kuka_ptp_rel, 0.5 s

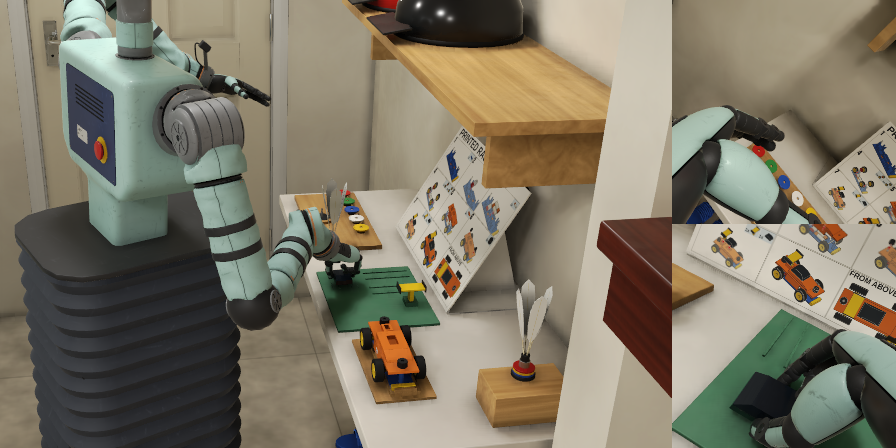R joints 4 22 -35 112 14 -74 97, 401 -115 828, 16 39 -91, 92 -39 0, 21, tips 13 17 105, 13 63 106, 5 37 63. L joints -44 125 10 123 96 29 86, 428 298 1105, 35 -90 -25, -84 -42 34, 81, tips 13 10 103, 18 -89 104, 3 -89 105. Torso joints 333. Base. Camera -619 -1516 1747, 53 74 -42, 82 -57 3

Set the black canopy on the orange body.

R: PTP_REL {A1 -0.73, A2 1.70, A3 1.13, A4 3.18, A5 2.34, A6 -1.89, A7 -0.17}
R: GRIP(3.4)
R: SET_thumb({thumb_x 1.0, thumb_y 16.9, thumb_z -4.9})
R: SET_index({index_x 2.2, index_y -19.4, index_z -5.6})
R: SET_middle({middle_x 0.1, middle_y 0.8, middle_z -4.2})
L: PTP_REL {A1 0.34, A2 -0.15, A3 -0.16, A4 0.12, A5 0.12, A6 -0.21, A7 -0.06}
